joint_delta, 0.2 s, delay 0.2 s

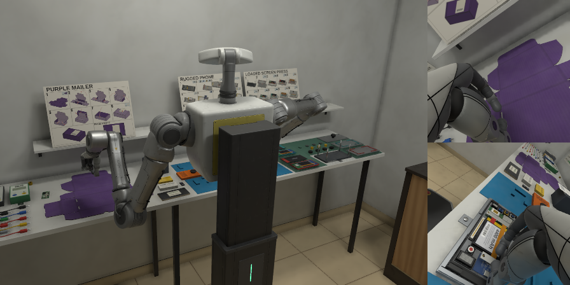R joints 47 82 -89 94 -41 44 76, 447 -368 32, -4 0 -100, 1 100 0, 2, tips 17 37 122, 19 64 124, 7 47 80, -11 43 71. L joints 5 20 21 136 19 -108 10, 456 459 155, 0 0 -100, -97 -24 0, 4, tips 17 -36 122, 19 -66 124, 7 -47 81, -11 -43 71. Torso joints 819. Base. Camera -1135 665 896, 83 -43 -35, -45 -89 2

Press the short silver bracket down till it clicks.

R484503509506503475476498t501508500i500492500m500500500r500500500 L500500500500500500500501t500500500i500500499m500500500r500500500 B500500500
